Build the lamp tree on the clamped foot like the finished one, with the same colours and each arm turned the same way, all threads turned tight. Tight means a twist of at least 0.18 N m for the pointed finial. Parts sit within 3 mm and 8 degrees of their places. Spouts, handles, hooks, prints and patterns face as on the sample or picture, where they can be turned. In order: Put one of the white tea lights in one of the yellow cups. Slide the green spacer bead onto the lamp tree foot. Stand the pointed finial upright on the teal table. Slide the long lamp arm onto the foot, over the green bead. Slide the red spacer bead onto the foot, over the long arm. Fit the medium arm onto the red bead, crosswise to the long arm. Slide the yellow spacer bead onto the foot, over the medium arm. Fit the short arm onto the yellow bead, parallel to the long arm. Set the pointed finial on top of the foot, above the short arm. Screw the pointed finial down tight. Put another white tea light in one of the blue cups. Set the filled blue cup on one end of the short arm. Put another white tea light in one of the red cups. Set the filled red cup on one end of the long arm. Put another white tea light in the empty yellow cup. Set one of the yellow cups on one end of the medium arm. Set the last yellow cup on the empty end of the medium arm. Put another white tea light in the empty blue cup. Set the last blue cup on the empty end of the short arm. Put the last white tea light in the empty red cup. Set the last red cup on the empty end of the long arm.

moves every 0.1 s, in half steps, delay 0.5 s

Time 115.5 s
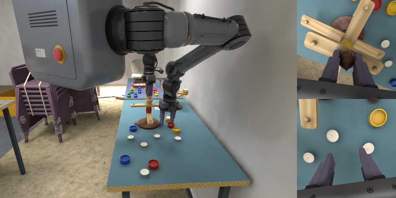C519 R525606463495599513595500533050e572494412 L500582510500600500522500402029e436474506

L499498502501608503510
L499498502500610500500
L499498502500602500500
L499498502502562501500
hold
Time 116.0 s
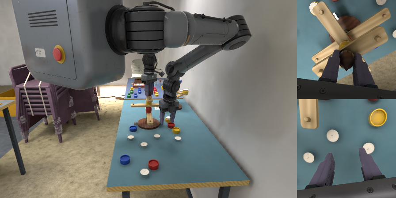C519 R525606463495599513595500533050e572494412 L500582510500600500427500431029e436473506

hold
hold
hold
hold
L500500500498456499500
